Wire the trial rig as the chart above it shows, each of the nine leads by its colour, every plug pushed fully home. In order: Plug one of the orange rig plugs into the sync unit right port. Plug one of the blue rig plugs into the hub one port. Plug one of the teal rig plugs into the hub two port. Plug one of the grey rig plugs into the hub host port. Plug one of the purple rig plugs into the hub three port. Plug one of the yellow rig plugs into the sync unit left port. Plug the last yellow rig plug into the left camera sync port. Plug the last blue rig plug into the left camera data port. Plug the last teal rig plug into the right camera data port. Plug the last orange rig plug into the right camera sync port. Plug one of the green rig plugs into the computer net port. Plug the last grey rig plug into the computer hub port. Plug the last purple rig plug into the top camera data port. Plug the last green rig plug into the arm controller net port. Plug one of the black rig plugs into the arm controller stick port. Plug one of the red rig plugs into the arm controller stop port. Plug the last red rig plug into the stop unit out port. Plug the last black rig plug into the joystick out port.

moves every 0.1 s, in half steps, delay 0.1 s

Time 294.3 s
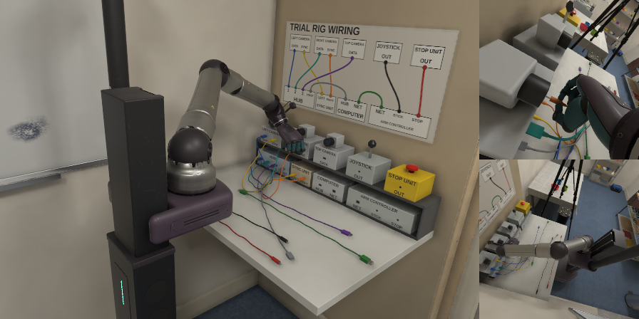C522 R559636609515598512562500422000t517537606i518557608m506545562r490544556l478543551e478550562

hold
hold
R499498496
hold
hold
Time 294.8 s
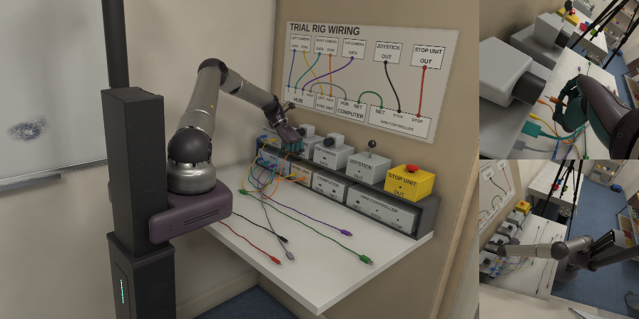C522 R559636608515598512562500422000t517537606i518557608m506545562r490544556l478543551e477549562

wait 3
R504492503495506505500
R507488507490512510500
R508488510491512513500
R507494507494508509500
